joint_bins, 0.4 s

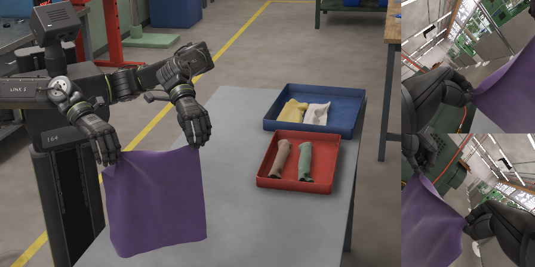R joints 123 20 -108 77 78 -47 53, 672 -20 1171, 36 10 -93, 89 26 38, 0, tips 12 40 102, 19 47 105, 3 44 104, -11 42 103, -23 43 92. L joints 119 36 -103 79 73 -52 47, 693 171 1167, 37 -4 -93, -92 10 -37, 0, tips 14 -37 103, 18 -49 105, 3 -47 105, -11 -42 102, -24 -45 92. Torso joints 658. Base. Camera 1785 -311 1757, -82 38 -43, 44 90 -5

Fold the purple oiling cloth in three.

128 128 128 128 128 128 128 0 128 128 128 128 128 128 128 128 128 128 128 128 128 128 128 128 128 128 128 128 128 128 0 128 128 128 128 128 128 128 128 128 128 128 128 128 128 128 128 128 128 128
